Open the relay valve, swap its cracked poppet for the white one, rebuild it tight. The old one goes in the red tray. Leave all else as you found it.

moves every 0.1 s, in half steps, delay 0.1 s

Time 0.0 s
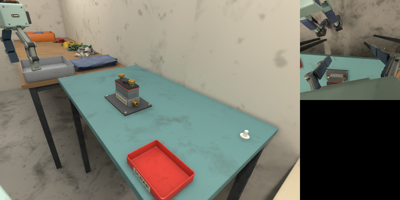C528 R396542384501600500415500553138e412445303

hold
B505500500
B518500500
B534500500
B545500499
B545500499
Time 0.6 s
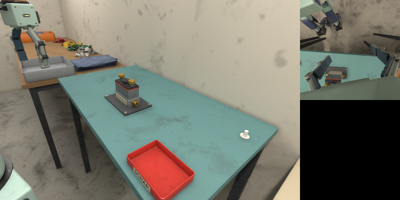C528 R403542394501600500416501554138e419445313

B537500499
B523500500
hold
hold
hold
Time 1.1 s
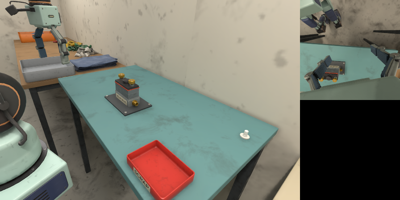C528 R409542403500600500416501554138e425445323

hold
hold
hold
R525500509500526500460
R553500519500556500460
R575502526500578500460
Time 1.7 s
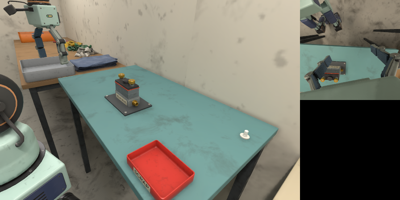C528 R414542405501600500428500570129e426445323

R584502530500590500460
R588504533500594500460
R588506533500596500460
R589508532501596497460
R589510532501596497465
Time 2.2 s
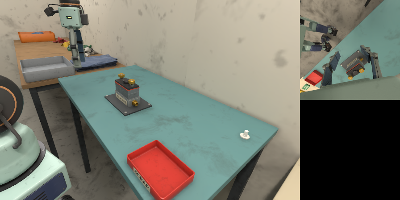C528 R438543414500600499509501600059e431446332

R587512531502594499500
R588516533502596499500
R585518532501596497500
R582520531501594497500
R570524526502580499500
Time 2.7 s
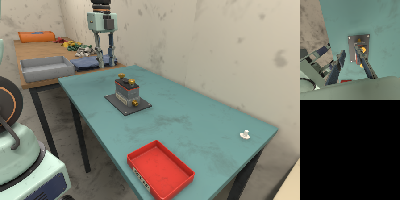C528 R459547421500600499580500561038e437451343

R555526518502564499500
R530516509501538497500
R508504502
hold
hold
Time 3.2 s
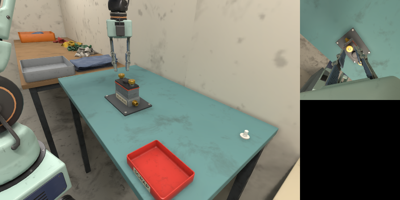C528 R469551425501600499597500525038e439453348

R498518501
R498534501501498502500
R498534501
R500524500
R500512500
